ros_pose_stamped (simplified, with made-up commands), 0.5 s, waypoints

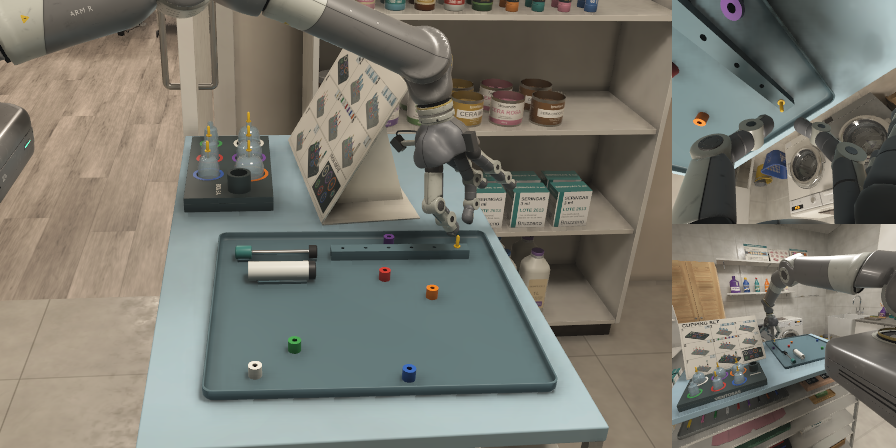R 866 96 80, 27 -15 -95, 70 71 9, 25, tips 0 -25 176, 30 125 156, 0 23 178, -30 124 157. Base. Camera 546 -1118 703, 8 88 -46, 100 -7 3
pose: {position: {x: 0.8661, y: 0.0961, z: 0.0797}, orientation: {x: 0.381, y: 0.911, z: -0.017, w: 0.155}}
gripper: {position: 0.0247}
thumb: {thumb_x: 0.0000, thumb_y: -0.0250, thumb_z: 0.1759}
index: {index_x: 0.0303, index_y: 0.1250, index_z: 0.1565}
middle: {middle_x: 0.0000, middle_y: 0.0230, middle_z: 0.1783}
ring: {ring_x: -0.0303, ring_y: 0.1244, ring_z: 0.1572}
base: {forward: 0.0000, left: 0.0000, turn_left: 0.000}

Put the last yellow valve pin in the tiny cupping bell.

pose: {position: {x: 0.8662, y: 0.0962, z: 0.0575}, orientation: {x: 0.381, y: 0.911, z: -0.017, w: 0.155}}
gripper: {position: 0.0100}
thumb: {thumb_x: 0.0000, thumb_y: -0.0173, thumb_z: 0.1759}
index: {index_x: 0.0303, index_y: 0.1257, index_z: 0.1568}
middle: {middle_x: 0.0000, middle_y: 0.0134, middle_z: 0.1785}
ring: {ring_x: -0.0303, ring_y: 0.1243, ring_z: 0.1573}
base: {forward: 0.0001, left: 0.0001, turn_left: 0.000}
